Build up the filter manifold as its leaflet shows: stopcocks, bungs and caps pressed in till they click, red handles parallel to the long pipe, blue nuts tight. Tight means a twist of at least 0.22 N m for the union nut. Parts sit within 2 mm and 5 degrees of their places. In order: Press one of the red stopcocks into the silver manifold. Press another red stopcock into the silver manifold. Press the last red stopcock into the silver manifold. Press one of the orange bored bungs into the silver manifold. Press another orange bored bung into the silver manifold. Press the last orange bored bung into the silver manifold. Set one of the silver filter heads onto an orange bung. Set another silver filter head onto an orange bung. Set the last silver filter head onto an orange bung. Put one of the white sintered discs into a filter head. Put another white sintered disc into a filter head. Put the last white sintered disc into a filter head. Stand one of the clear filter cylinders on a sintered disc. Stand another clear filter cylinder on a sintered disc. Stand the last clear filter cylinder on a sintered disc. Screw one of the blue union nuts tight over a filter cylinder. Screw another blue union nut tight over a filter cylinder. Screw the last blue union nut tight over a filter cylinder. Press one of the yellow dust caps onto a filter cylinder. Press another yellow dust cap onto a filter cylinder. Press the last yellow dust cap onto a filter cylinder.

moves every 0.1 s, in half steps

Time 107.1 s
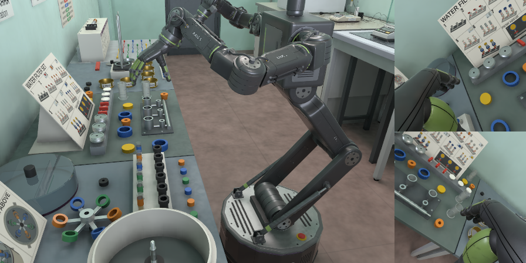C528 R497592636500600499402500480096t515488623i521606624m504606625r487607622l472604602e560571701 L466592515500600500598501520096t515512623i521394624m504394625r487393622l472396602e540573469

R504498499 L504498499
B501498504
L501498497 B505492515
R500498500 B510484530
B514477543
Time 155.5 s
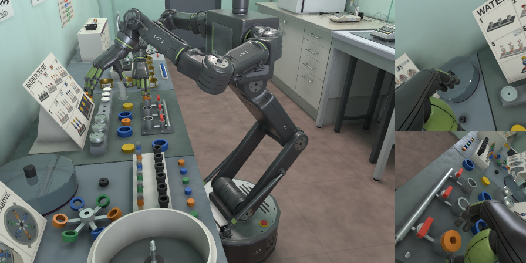C528 R446639604501600497519497402047t515516624i524577626m504577625r490541561l478540555e470571694 L434592496500600500590500544096t515512623i521394624m504394625r487393622l472396602e518573469

Rm502500500r500500502l501499503
Rt500501501r500501503
Rr500500502
Rt500505500i500493500m500494500r500499503l500501501
Rt500512500i500487500m500488500r500499502
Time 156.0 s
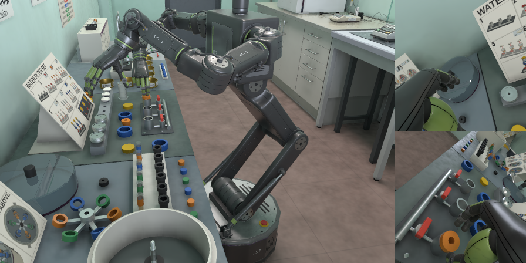C528 R446637604501600497519497402043t515518625i524575626m506575625r490541565l479539559e471571694 L434592496500600500590500544096t515512623i521394624m504394625r487393622l472396602e518573469

Rt500512500i500487500m500488500l500500501
Rt500511500i499488500m500488500
Rt500504500i499494500m500495500
Rt500504500i500496500m500495500
Rt500500499m500499500
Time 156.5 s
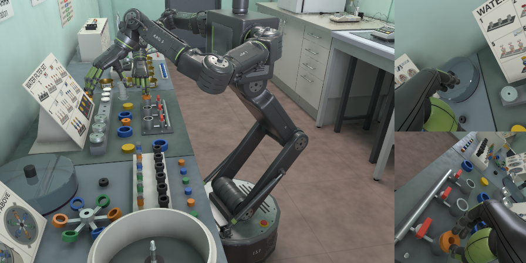C528 R446638604501600497519497402014t515531625i524559626m506560625r490540566l479539560e471571694 L434592496500600500590500544096t515512623i521394624m504394625r487393622l472396602e518573469

Rt500508497i499495498m500496498r500500499l500500499
Rt500503500i500499500m500499500r499500500l500501500
Rt500507499i499497499m500496499r500500499l500500499
Rt501513496i499494498m500493498r500500497l501501498
Rt500499500i500502500m500501500r501500500l501500500
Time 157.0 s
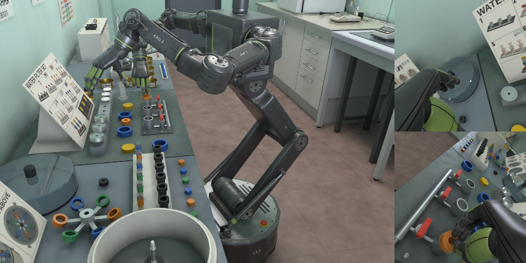C528 R446638604501600497519497402000t516542622i523554624m506554624r490540564l479539558e471571694 L434592496500600500590500544096t515512623i521394624m504394625r487393622l472396602e518573469

Rt499495502i501504501r500500501
Rt499492503
Rl500500501
hold
R502500499
R502510499
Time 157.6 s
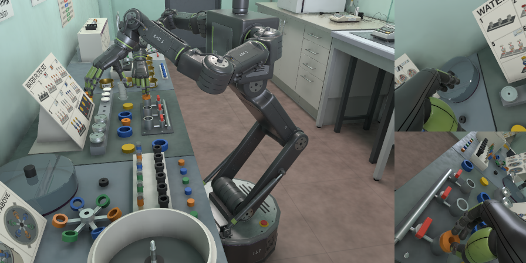C528 R446638604501600497519497402009t515535624i524559625m506559625r490540566l479539560e471571694 L434592496500600500590500544096t515512623i521394624m504394625r487393622l472396602e518573469

R504520499
R504524499
R502526499501500502500
R503526501
Rt500501500
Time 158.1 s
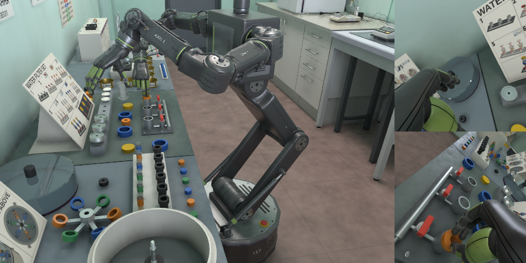C528 R446640604499600497518497402009t515535624i524559625m506559625r490540566l479539560e470572693 L435592496499600500590501544096t515512623i521394624m504394625r487393622l472396602e518573469

hold
hold
R504502499t500493501i500507500m500507501
R498478501499502498500t500478500i501522499m500519500
R474460511497514499500t500471499i500523499m500520500
